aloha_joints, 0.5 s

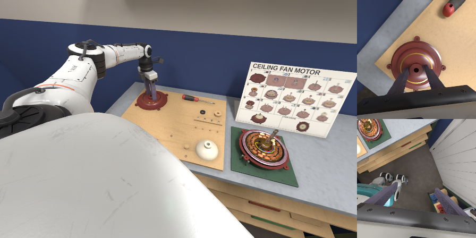R joints 18 132 13 105 -40 107 -159, 272 -380 430, 0 0 -100, 0 -100 0, 128. L joints 86 70 -102 44 101 -77 -28, 431 672 48, 0 0 -100, -3 -100 0, 55. Torso joints 357. Base. Head 49 46. Camera 123 61 527, 45 53 -72, 76 -65 0
[1.493, 1.214, -1.784, 0.775, 1.758, -1.351, -0.485, 0.43, 0.317, 2.305, 0.232, 1.832, -0.696, 1.859, -2.779, 1.00, 0.357, 0.000, 0.000, 0.000, 0.860, 0.801]

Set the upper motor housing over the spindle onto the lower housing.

[1.494, 1.215, -1.784, 0.779, 1.757, -1.350, -0.483, 0.28, 0.317, 2.305, 0.232, 1.832, -0.696, 1.859, -2.779, 1.00, 0.357, 0.000, 0.000, 0.000, 0.858, 0.801]
